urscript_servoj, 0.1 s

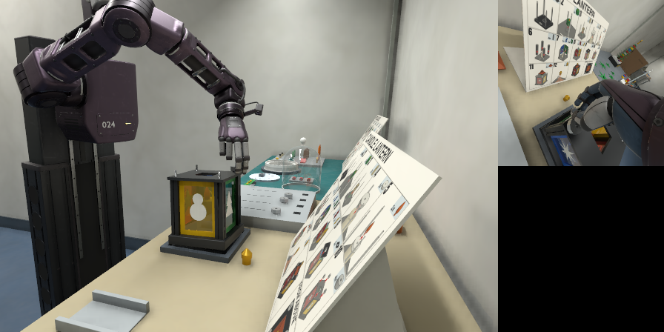R joints 117 -3 -126 90 91 -81 135, 515 25 140, 1 -1 -100, 67 -75 1, 9, tips 20 36 100, 21 58 105, 5 58 105, -9 34 54, -18 33 49. Torso joints 641. Base. Camera 900 -563 287, -51 84 -20, 85 52 2
servoj([2.0431, -0.0559, -2.2012, 1.5729, 1.5875, -1.4118, 2.3497])
rq_move(225)
set_thumb([0.020, 0.036, 0.100])
set_index([0.021, 0.058, 0.105])
set_middle([0.005, 0.058, 0.105])
set_ring([-0.009, 0.034, 0.054])
set_little([-0.018, 0.033, 0.049])
set_torso([0.641])
set_base([0.000, 0.000, 0.0000])

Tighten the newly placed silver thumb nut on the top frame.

servoj([2.0415, -0.0581, -2.2013, 1.5875, 1.5879, -1.4093, 2.3580])
rq_move(127)
set_thumb([0.009, 0.006, 0.104])
set_index([0.020, 0.061, 0.106])
set_middle([0.006, 0.061, 0.106])
set_ring([-0.009, 0.034, 0.055])
set_base([0.000, 0.000, 0.0001])
